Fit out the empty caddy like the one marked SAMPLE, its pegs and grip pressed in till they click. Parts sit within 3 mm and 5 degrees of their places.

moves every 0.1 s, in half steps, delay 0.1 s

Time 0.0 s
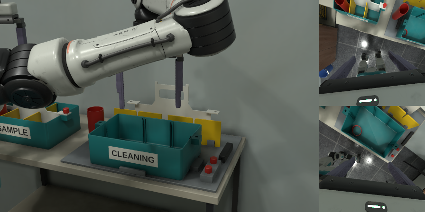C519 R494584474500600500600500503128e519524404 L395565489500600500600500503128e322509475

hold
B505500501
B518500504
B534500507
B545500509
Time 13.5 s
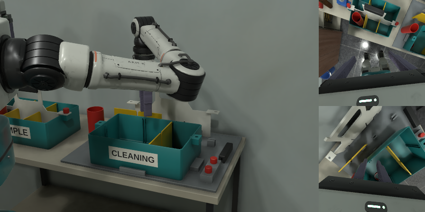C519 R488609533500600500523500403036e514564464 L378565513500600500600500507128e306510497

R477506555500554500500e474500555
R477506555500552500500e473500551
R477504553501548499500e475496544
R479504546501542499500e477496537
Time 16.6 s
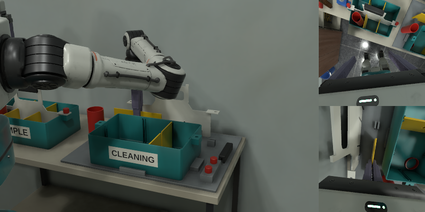C519 R481622551500600500462500407003e504568481 L378565513500600500600500507128e306510497

R499444499500498500500
R499422496500494500500e504470507
R498412486500484500500e511452503
R500416476500472500500e519444491
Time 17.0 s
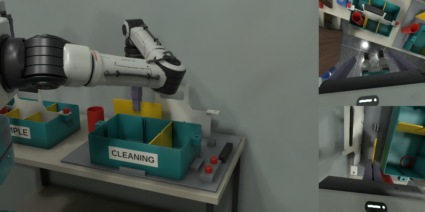C519 R481611551500600500464500407003e504564482 L378565513500600500600500507128e306510497

R499434466500460500500e524446479
R498454456499452501500e523460474
R498472453499448501500
R497484454499448501500
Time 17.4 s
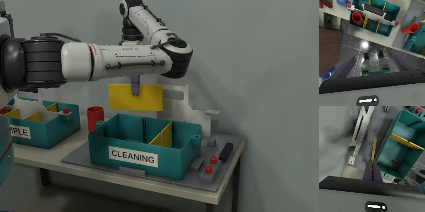C519 R480596544500600501492501400003e509553478 L378565513500600500600500507128e306510497

R497492454499448499500
R498498456499448499500
R498502456499448501500
R497504454499448501500
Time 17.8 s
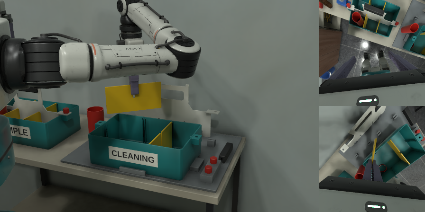C519 R480594534501600501532500405003e513552471 L378565513500600500600500507128e306510497

R497504454500448500500
R497504454500448500500
R498504456499448501500
R498504456497450500500
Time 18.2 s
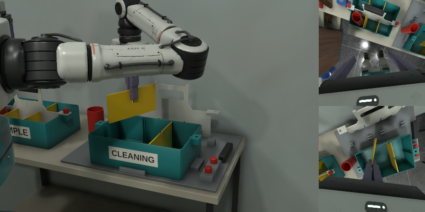C519 R479595523500600501567501426003e516550462 L378565513500600500600500507128e306510497

R498504459500454500500
R499504463500458500500
R499502472499468501500
R499502484499482501500
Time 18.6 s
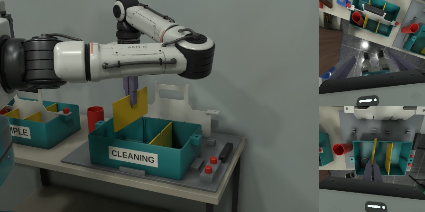C519 R479596514500600501589500454003e519547453 L378565513500600500600500507128e306510497

R500500494499492499500
hold
R500500500500500500500
hold
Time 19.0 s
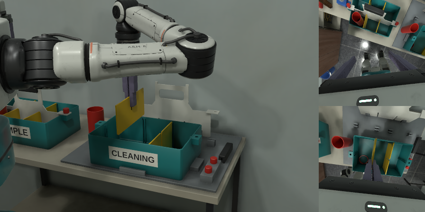C519 R479596512500600500593500462003e519547452 L378565513500600500600500507128e306510497

hold
hold
hold
R500508500
R500516500
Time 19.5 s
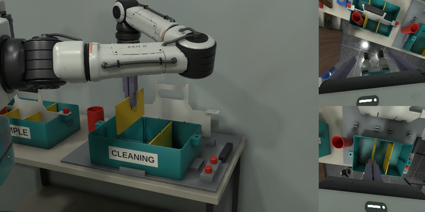C519 R479596512500600500593500462003e519547452 L378565513500600500600500507128e306510497

R499522501
R499528501
R500532500
R501534499
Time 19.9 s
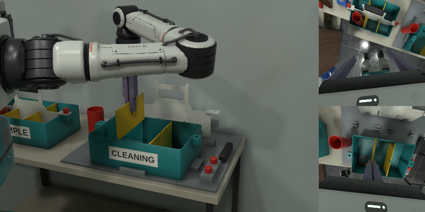C519 R479601512500600500593500462003e519547451 L378565513500600500600500507128e306510497

R500544500
R500552500
R500556500
R500554500
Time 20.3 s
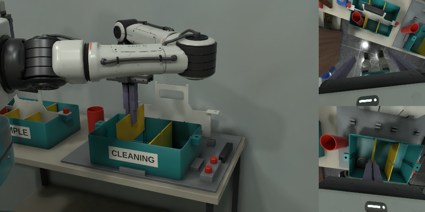C519 R479611512500600500593500462003e519547450 L378565513500600500600500507128e306510497

R500542500
R500530500
R500514500
R500504500
